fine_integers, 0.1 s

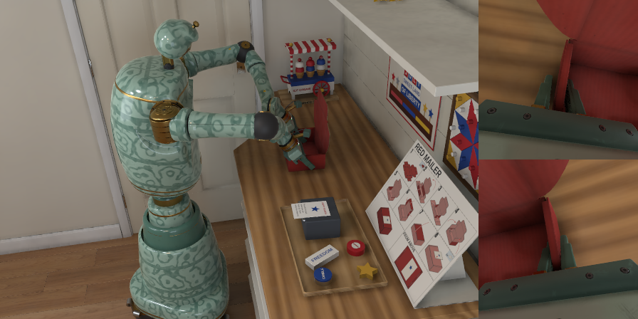R 574 -86 21, 61 -1 -79, -3 -100 -1, 9. L 581 126 21, 61 4 -79, -2 -100 -8, 22. Base. Camera 266 -1676 1072, 2 85 -53, 99 -7 -8
57377,-8560,2123,-29663,481,-10197,926,58106,12641,2050,-29113,729,-9962,2152,0,0,0

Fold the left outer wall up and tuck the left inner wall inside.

57654,-8587,1623,-29442,556,-10694,0,58267,12634,1141,-28942,430,-10508,2152,0,-4,-1
